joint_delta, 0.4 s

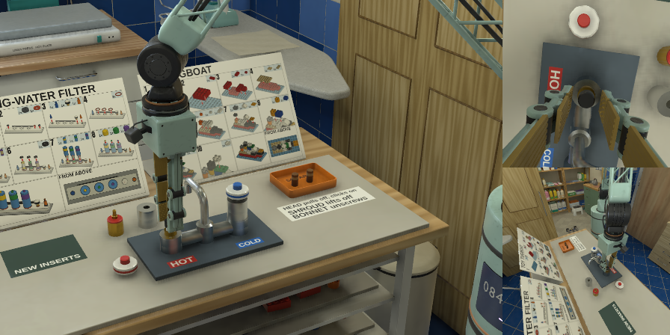R joints 35 41 104 0 35 -35, 657 -444 107, 0 0 -100, -1 -100 0, 40. Torso joints 151. Camera 1171 810 886, -44 -78 -44, -87 49 1

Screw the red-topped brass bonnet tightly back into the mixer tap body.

R505494475500531495510
